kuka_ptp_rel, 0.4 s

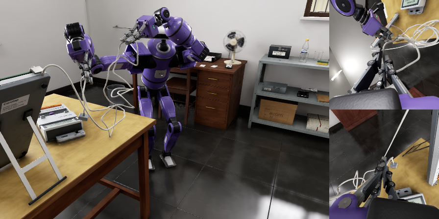R joints 101 82 -9 60 74 -89 5, 776 -514 1091, 69 14 -71, -5 -97 -24, 0. L joints 139 25 -41 71 -113 66 109, 685 -316 1228, 48 -77 -41, -22 35 -91, 4. Torso joints 234. Camera 1815 -474 1376, -88 26 -40, 28 96 1

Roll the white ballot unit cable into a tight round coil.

R: PTP_REL {A1 4.20, A2 -0.77, A3 -3.07, A4 -7.95, A5 -3.09, A6 -0.46, A7 -6.59}
R: GRIP(0.1)
L: PTP_REL {A1 0.95, A2 -4.47, A3 -1.55, A4 -5.45, A5 -1.67, A6 -2.86, A7 -0.73}
L: GRIP(6.0)
